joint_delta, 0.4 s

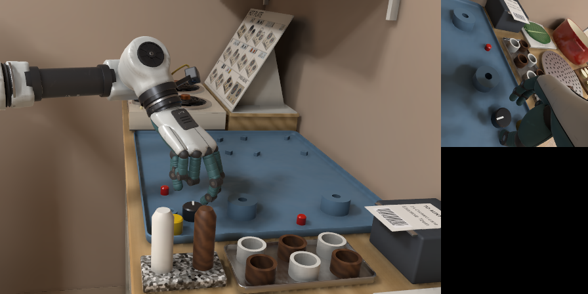R joints 12 51 73 15 -77 72, 392 -682 56, 0 1 -100, 16 -99 0, 50, tips 15 14 124, 24 79 125, 6 80 125, -10 40 66, -21 39 59. Torso joints 423. Base. Camera -68 -1214 369, 66 68 -32, 73 -68 6

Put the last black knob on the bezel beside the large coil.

R501483477481528497501t500500500i500501500m500500500r500500499l500500499
